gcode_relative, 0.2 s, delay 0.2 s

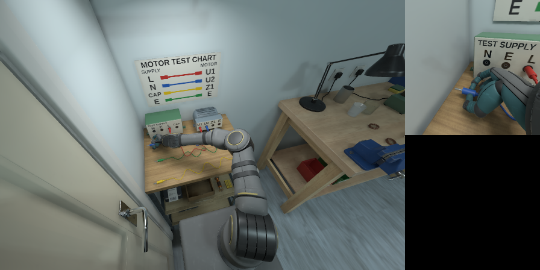R 606 279 17, 2 68 -73, 100 -6 -2, 2, tips 15 27 91, 18 48 92, 6 37 55. Base. Head -14 48. Camera 17 139 692, 65 -17 -74, -25 -97 0

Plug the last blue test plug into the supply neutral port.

G91 G1 X-1.3 Y-2.5 Z10.0 A3.1 B4.5 C-11.1 S0.0
